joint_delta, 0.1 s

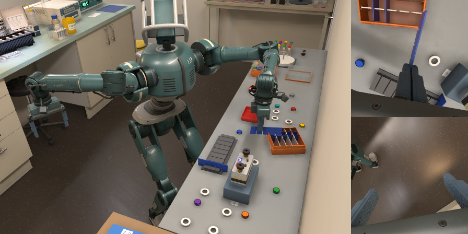R joints 121 27 69 110 62 86 40, 57 -590 192, 0 0 -100, 0 -100 0, 110. L joints 105 28 -99 83 103 -89 102, 514 122 131, 0 0 -100, 73 -68 0, 1. Torso joints 344. Base. Camera 1226 -757 915, -70 46 -55, 57 82 -5

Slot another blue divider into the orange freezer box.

R500500499500500500500500 L502548486474494494465499 B500500500
